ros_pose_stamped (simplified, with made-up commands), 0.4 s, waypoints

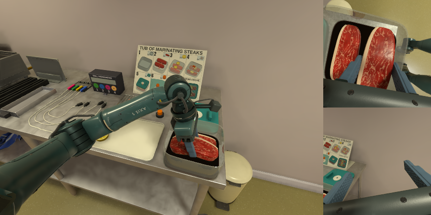R 436 -320 1188, 98 17 -13, 20 -91 36, 110. L 438 -5 935, -3 -33 -94, -100 6 1, 61. Base. Head 14 38. Camera 113 21 1329, 77 19 -61, 25 -97 0
right_pose: {position: {x: 0.4359, y: -0.3199, z: 1.1879}, orientation: {x: 0.723, y: 0.202, z: 0.657, w: 0.067}}
right_gripper: {position: 0.1100}
left_pose: {position: {x: 0.4385, y: -0.0051, z: 0.9351}, orientation: {x: 0.678, y: -0.716, z: 0.113, w: 0.126}}
left_gripper: {position: 0.0608}
base: {forward: 0.0000, left: 0.0000, turn_left: 0.000}
head: {pan: 0.248, tilt: 0.661}

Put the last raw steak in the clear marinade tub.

right_pose: {position: {x: 0.4358, y: -0.3199, z: 1.1880}, orientation: {x: 0.723, y: 0.202, z: 0.658, w: 0.067}}
left_pose: {position: {x: 0.4384, y: -0.0060, z: 0.8810}, orientation: {x: 0.678, y: -0.716, z: 0.114, w: 0.126}}
left_gripper: {position: 0.0598}
base: {forward: -0.0001, left: 0.0001, turn_left: 0.000}
head: {pan: 0.247, tilt: 0.661}
